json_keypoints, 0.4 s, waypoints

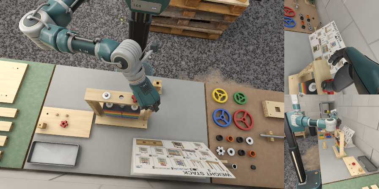R 529 61 364, 1 0 -100, 67 74 1, 54, tips 17 7 125, 24 76 126, 7 76 125, -10 40 66, -21 39 59. Base. Camera 719 0 933, -35 7 -93, -8 99 10
{"arm": {"points": [527.4, 60.7, 483.6, 503.8, 33.2, 363.3, 553.2, 88.1, 363.8], "thumb": [16.9, 7.2, 124.6], "index": [23.9, 75.8, 125.6], "middle": [6.7, 76.1, 125.4], "ring": [-9.8, 40.2, 66.0], "little": [-21.0, 39.2, 59.2]}, "base": [0.0, 0.0, 0.000]}

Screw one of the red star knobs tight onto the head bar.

{"arm": {"points": [555.5, 46.6, 482.8, 535.3, 24.7, 362.6, 575.9, 70.4, 363.0], "thumb": [16.2, 20.3, 123.7], "index": [23.9, 75.3, 125.5], "middle": [6.7, 76.6, 125.4], "ring": [-9.9, 40.3, 65.8], "little": [-20.7, 39.2, 59.2]}, "base": [-0.1, 0.1, 0.001]}
